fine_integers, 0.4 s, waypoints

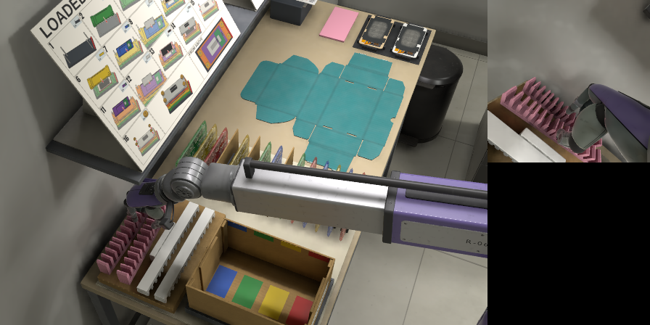R 830 352 108, 5 2 -100, 94 35 6, 15, tips 15 24 122, 15 72 123, 6 36 87, -9 31 78, -18 32 70. Base. Camera 180 757 1205, 42 -48 -77, -76 -65 0
82980,35199,10768,17728,25549,762,1516,1496,2370,12214,1542,7162,12323,602,3611,8728,-860,3138,7849,-1815,3228,7028,0,0,0

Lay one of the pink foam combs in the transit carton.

82802,35058,8621,17665,25464,834,1521,1441,2345,12203,1484,7185,12309,649,3586,8692,-869,3132,7779,-1783,3264,7049,4,4,0
